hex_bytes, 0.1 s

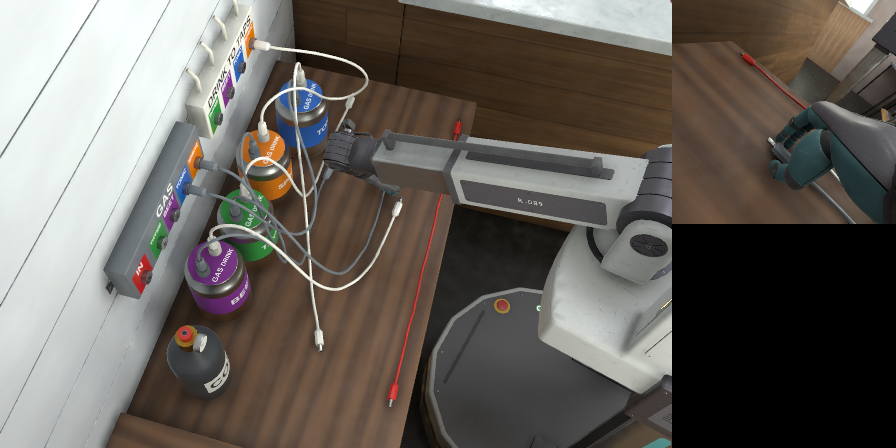R 121 1375 897, -3 98 22, 100 4 -2, 27, tips 15 27 122, 23 69 123, 6 68 123, -9 32 79, -18 32 70. Base. Camera 2155, 0 87 49, 100 0 0

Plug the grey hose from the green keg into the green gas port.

7F68037FD7F5806837B52800800800800800800800800800800800800800800800800800800
